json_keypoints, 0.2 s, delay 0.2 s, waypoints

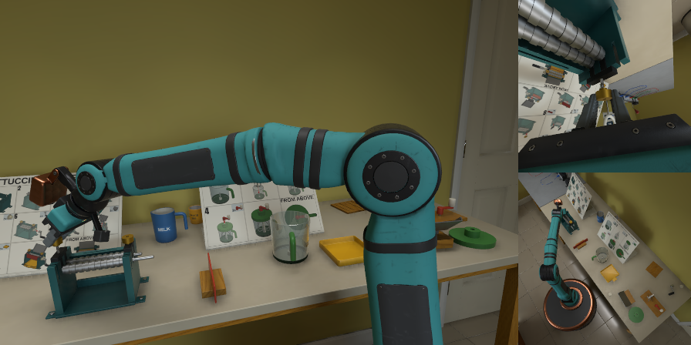R 664 499 173, 55 50 -66, -69 73 -2, 25. Base. Camera -170 430 472, 84 -49 -23, -51 -86 -3
{"arm": {"points": [597.2, 438.3, 252.5, 679.0, 482.1, 173.1, 648.0, 515.0, 172.2]}, "base": [0.0, 0.0, 0.000]}

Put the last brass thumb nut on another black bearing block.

{"arm": {"points": [596.7, 437.4, 251.7, 669.8, 490.5, 172.1, 656.1, 505.0, 171.7]}, "base": [0.0, -0.3, 0.000]}
